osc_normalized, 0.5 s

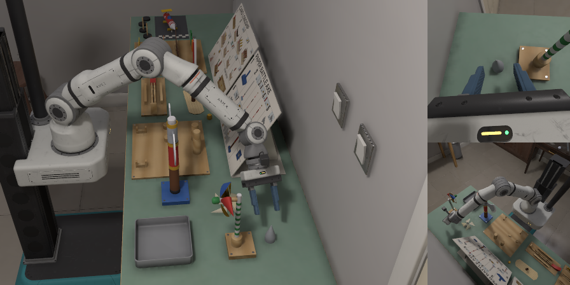R 669 -420 90, 12 -66 -74, -98 -18 0, 52. Base. Camera 392 -1467 1167, 9 78 -61, 99 -10 1

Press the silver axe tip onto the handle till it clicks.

[0.043, -0.055, -0.199, -0.021, -0.015, -0.051, 0.06, 0.000, 0.000, 0.000]
